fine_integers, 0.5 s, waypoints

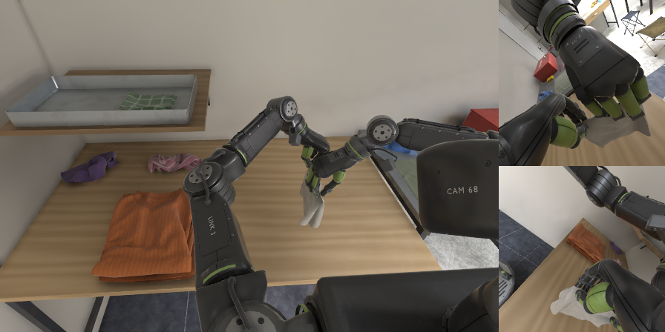R 455 -11 247, -1 3 -100, 2 100 3, 0, tips 16 45 122, 22 60 125, 4 60 124, -12 55 122, -28 57 109. L 560 -10 248, 0 -3 -100, 1 100 -3, 0, tips 16 -44 122, 21 -58 125, 4 -56 125, -13 -52 122, -28 -53 109. Base. Camera -46 231 777, 76 -6 -65, -6 -100 1
45538,-1059,24737,-252,-31338,-442,0,1619,4493,12157,2194,5955,12531,378,5951,12436,-1243,5517,12187,-2785,5662,10915,55988,-972,24811,221,31405,-538,0,1619,-4378,12188,2133,-5828,12535,436,-5601,12452,-1261,-5182,12184,-2799,-5341,10924,0,0,0

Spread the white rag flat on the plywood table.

45549,-1091,26228,-250,-31337,-430,0,1861,6613,11085,2040,4316,11894,416,5298,12171,-1241,5545,12177,-2776,5703,10917,56040,-1012,26271,219,31407,-540,39,1835,-6534,11137,1985,-4106,11816,483,-4980,12142,-1262,-5261,12185,-2798,-5335,10925,0,20,2
